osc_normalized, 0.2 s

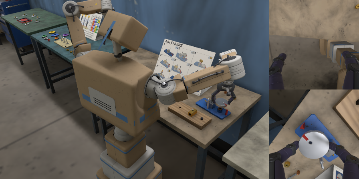R 450 -374 946, 5 9 -99, -54 84 5, 63, tips 0 -40 146, 0 39 146. L 302 360 1186, 0 0 -100, 0 -100 0, 126, tips 0 75 146, 0 -74 147. Base. Camera -673 -767 1794, 60 58 -55, 66 -75 -7

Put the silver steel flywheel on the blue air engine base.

[0.002, -0.009, -0.041, 0.004, 0.004, 0.001, 0.24, 0.000, 0.000, 0.000, 0.000, 0.000, 0.000, 0.000, 0.003, -0.001, 0.000, 0.000, 0.000, -1.00, 0.000, 0.000, 0.000, 0.000, 0.000, 0.000, 0.000, 0.000, 0.000]
